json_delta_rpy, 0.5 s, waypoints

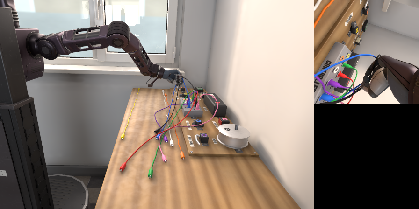R 258 -745 138, -44 -80 -41, 86 -51 8, 0, tips 15 32 88, 16 46 89, 5 35 56, -8 34 51, -17 33 46. Base. Camera -790 -745 420, 93 11 -36, 14 -99 3

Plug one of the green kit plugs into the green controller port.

{"arm": {"position": {"x": -9.3, "y": 27.5, "z": 10.8}, "rotation": {"roll": 0.3, "pitch": -0.2, "yaw": -0.1}, "thumb": {"thumb_x": -1.0, "thumb_y": -1.3, "thumb_z": 1.4}, "index": {"index_x": -0.8, "index_y": 0.0, "index_z": 1.5}, "middle": {"middle_x": 0.0, "middle_y": 1.6, "middle_z": 3.1}, "ring": {"ring_x": 0.1, "ring_y": 0.6, "ring_z": 1.0}, "little": {"little_x": -0.1, "little_y": 1.0, "little_z": 0.4}}, "base": {"forward": 0.1, "left": 0.0, "turn_left": 0.0}}
